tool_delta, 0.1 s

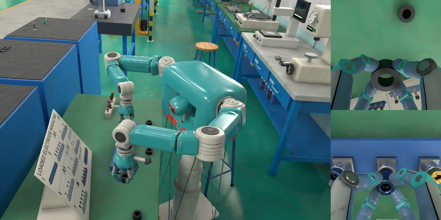R -153 849 1263, 1 100 0, 71 0 70, 16, tips 0 -15 122, 15 0 121, 0 14 122, -14 0 122. L -102 782 798, 0 100 1, 50 1 -87, 29, tips 0 21 123, 21 0 122, 0 -22 123, -22 0 123. Base. Camera 936, 3 51 86, 100 -7 0

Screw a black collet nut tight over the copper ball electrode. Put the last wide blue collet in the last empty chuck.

R500500505500500500484t500520488i472499481m500471480r529499480 L500500500500500500485t500481490i476500486m499527485r527500485 B500500500
